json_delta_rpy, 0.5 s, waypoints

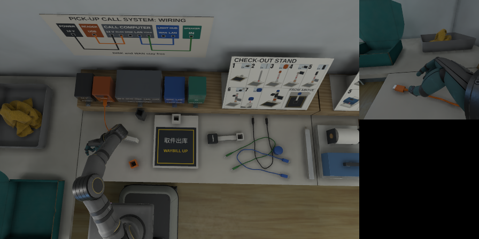R 401 212 56, -69 28 -66, 37 93 0, 20, tips 12 17 104, 13 62 106, 5 37 62. Base. Camera 310 -221 1314, 22 0 -98, 2 -100 0

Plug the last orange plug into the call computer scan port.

{"arm": {"position": {"x": -45.1, "y": 13.3, "z": -46.4}, "rotation": {"roll": -1.5, "pitch": -3.1, "yaw": 4.2}, "grip": 0.24, "thumb": {"thumb_x": 0.1, "thumb_y": 0.4, "thumb_z": 0.1}, "index": {"index_x": -0.1, "index_y": 0.1, "index_z": 0.0}, "middle": {"middle_x": 0.0, "middle_y": 0.1, "middle_z": 0.2}}, "base": {"forward": 0.1, "left": 0.1, "turn_left": 0.0}}
